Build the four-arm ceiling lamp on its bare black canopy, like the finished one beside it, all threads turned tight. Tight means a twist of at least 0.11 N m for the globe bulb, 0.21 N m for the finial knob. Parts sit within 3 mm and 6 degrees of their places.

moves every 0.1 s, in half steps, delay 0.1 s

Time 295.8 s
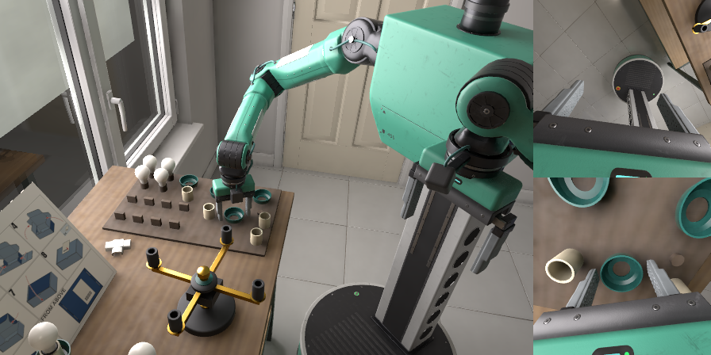C537 R482705472500600501595499530072e504637562 L565602352500600500444500583110e638572300

hold
R501498502500500500500
hold
R503494500
R502468499500500500495
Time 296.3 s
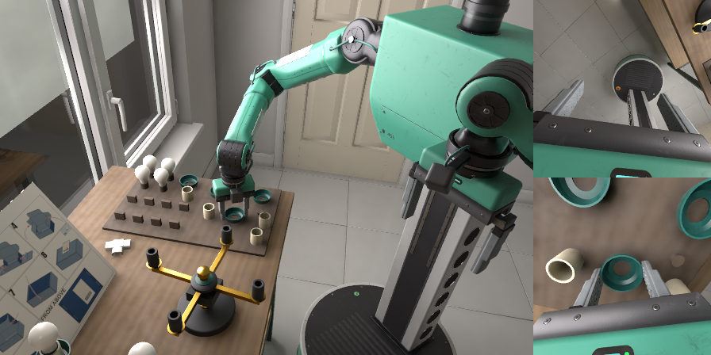C537 R482705472500600500595500531057e504637562 L565602352500600500444500583110e638572300

R500438497
R498414488
R497402474
R493404454
R491412438
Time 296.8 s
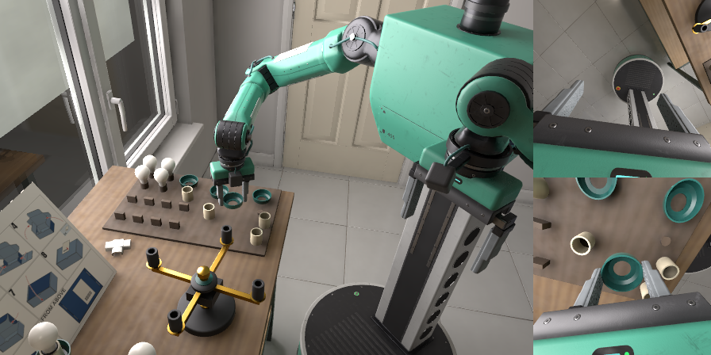C537 R481686468500600500595500531057e501634561 L565602352500600500444500583110e638572300

R489422424
R487432415
R487442408
R485448406e452496394
R486454403e446474399
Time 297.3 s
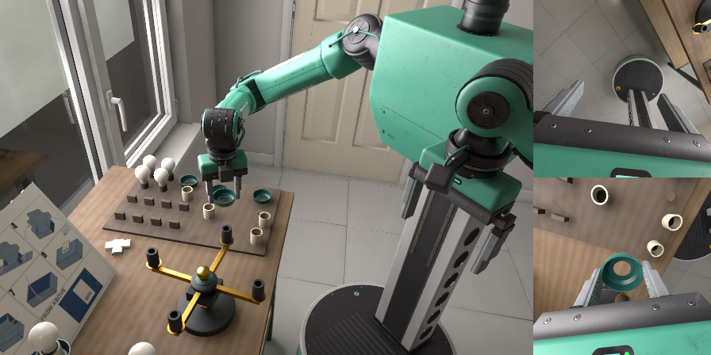C537 R478668446500600501595499531057e490640538 L565602352500600500444500583110e638572300

R484458402e446460402
R485466399e457466400
R483468397497502500500e465460400
R484474395e475466399
R482476396
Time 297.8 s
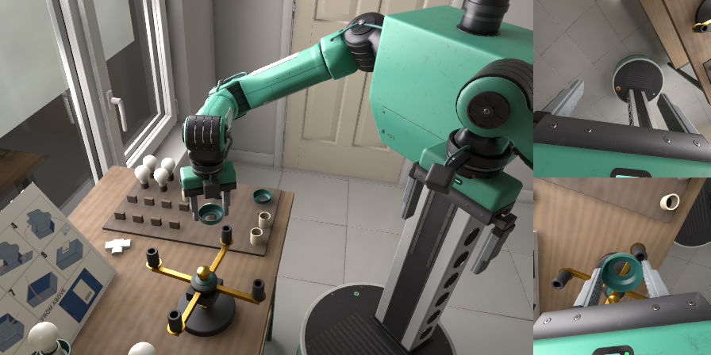C537 R473658419500600501595499530057e478631512 L565602352500600500444500583110e638572300

R482482396
R482486396
R484492395
R484496395
R482504396
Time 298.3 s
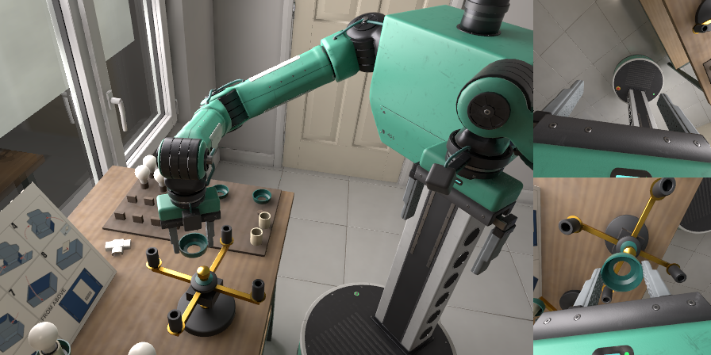C537 R468655391501600501595499530057e476625484 L565602352500600500444500583110e638572300

R482514399
R482526406
R484538417
R490548446
R497546477
